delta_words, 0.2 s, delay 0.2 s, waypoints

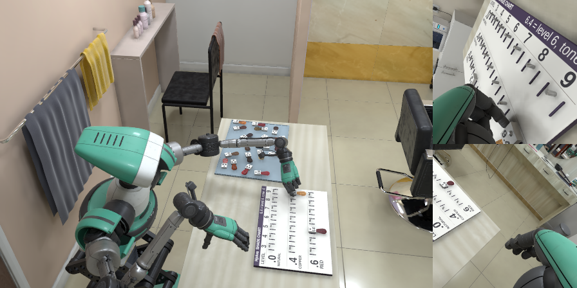R 5 1020 838, 1 100 1, 99 -1 10, 96, tips 15 -12 123, 21 106 124, 4 106 125, -13 107 122, -28 104 102. L 311 1324 1379, 40 92 -6, 14 1 99, 14, tips 15 -27 124, 15 -68 126, 7 -44 66, -10 -41 59, -22 -40 53. Base. Camera 2191, -1 61 79, 100 2 0

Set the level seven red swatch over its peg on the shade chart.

R right 1 away 1 tipaway 0t500500500 L up 6 tipaway 0 open 15t500510500i500491500m500500507r500501505l500500501 B501500500
